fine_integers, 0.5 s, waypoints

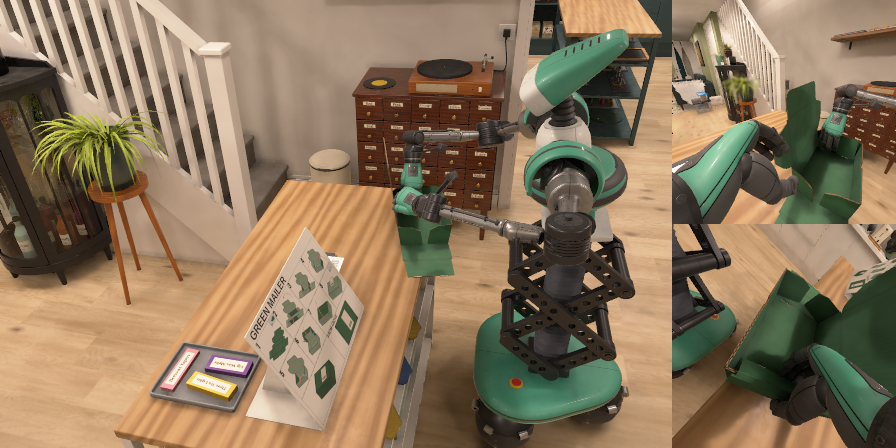R 485 -119 841, 2 -19 -98, -12 98 -19, 35, tips 15 24 125, 21 72 125, 4 75 125, -12 74 122, -27 70 109. L 441 205 1018, -7 -67 -74, -88 39 -27, 37, tips 15 -21 124, 21 -73 125, 4 -74 126, -12 -75 122, -28 -77 109. Base. Camera 248 1603 1884, 25 -80 -55, -96 -26 -6
48548,-11852,84140,-1871,31153,-2951,3524,1481,2354,12485,2139,7242,12536,428,7515,12539,-1215,7445,12165,-2704,7008,10888,44112,20534,101809,13001,-22435,8043,3677,1535,-2142,12396,2104,-7277,12519,413,-7361,12552,-1222,-7467,12186,-2774,-7684,10905,0,0,0

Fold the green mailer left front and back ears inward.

48570,-11865,84092,-1861,31159,-2967,3325,1565,2534,12453,2135,7168,12560,426,7442,12531,-1209,7423,12166,-2710,6988,10887,42402,20258,99276,10781,-26534,5602,4041,1536,-1946,12376,2105,-7478,12499,416,-7444,12603,-1225,-7452,12186,-2767,-7647,10903,4,-1,0
